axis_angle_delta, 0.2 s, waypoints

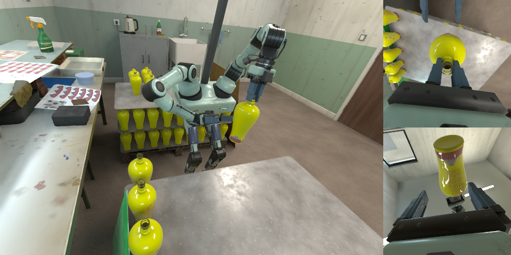R 340 -121 132, 85 25 46, -21 97 -14, 94. L 424 -65 275, 9 -13 -99, -1 99 -13, 25. Camera 955 -576 544, -76 36 -54, 37 92 11

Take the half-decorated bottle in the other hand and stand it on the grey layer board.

right position: -0.8 -0.2 -0.4; rotation: -0.46 -0.28 -0.84 0.2
left position: 5.5 8.2 -5.7; rotation: 0.98 0.14 -0.16 4.2; gripper: 0.0
